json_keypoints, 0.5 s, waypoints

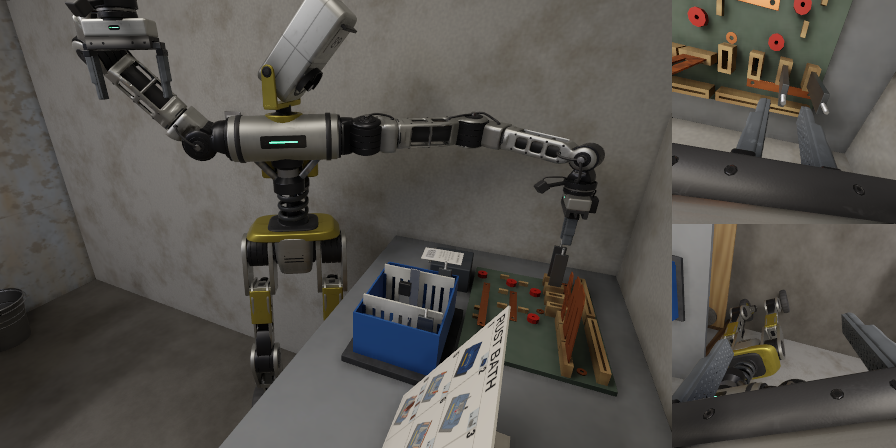R 313 -255 564, 0 0 -100, 0 -100 0, 110. L 251 719 187, 0 0 -100, -88 47 0, 28. Base. Camera 1070 90 601, -92 4 -39, 5 100 -2
{"right": {"points": [312.7, -255.3, 684.4, 313.0, -190.2, 564.4, 312.7, -320.2, 564.3]}, "left": {"points": [250.2, 719.1, 306.8, 229.2, 730.8, 186.7, 271.9, 707.9, 186.8]}, "base": [0.0, 0.0, 0.000]}

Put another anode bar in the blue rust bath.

{"right": {"points": [312.8, -255.1, 684.4, 313.0, -190.1, 564.4, 312.8, -320.1, 564.3]}, "left": {"points": [251.0, 719.3, 251.4, 229.9, 730.8, 131.4, 272.8, 708.3, 131.5]}}
